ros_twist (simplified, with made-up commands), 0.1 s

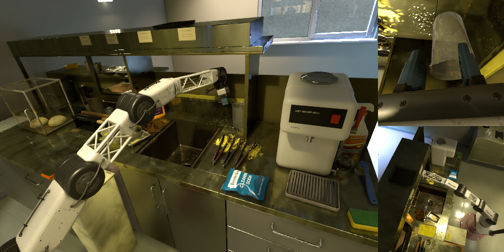R 1144 -500 1058, 5 -24 -97, 98 19 0, 47. Camera -130 -727 1620, 81 32 -49, 31 -94 -11

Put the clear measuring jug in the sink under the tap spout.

twist: {linear: {x: -0.007, y: -0.031, z: -0.008}, angular: {x: 0.00, y: 0.00, z: 0.00}}
gripper: {position: 0.042}
